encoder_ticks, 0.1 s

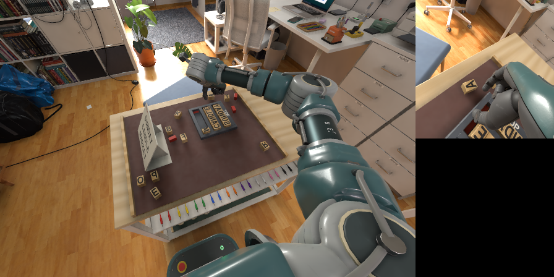R joints 78 41 -83 82 43 -91 112, 666 -254 71, 15 8 -99, 39 -92 -1, 23, tips 15 20 124, 15 73 125, 7 44 74, -10 40 66, -21 39 59. Torso joints 578. Base. Camera 122 -30 550, 54 -21 -81, -36 -93 0
2930,2511,1099,2982,2542,1014,3323,23,15,20,124,15,73,125,7,44,74,-10,40,66,-21,39,59,578,0,0,2048

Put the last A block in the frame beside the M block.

2927,2408,1125,2811,2533,919,3454,23,15,20,124,15,73,125,6,44,74,-10,40,66,-21,40,58,578,0,0,2048
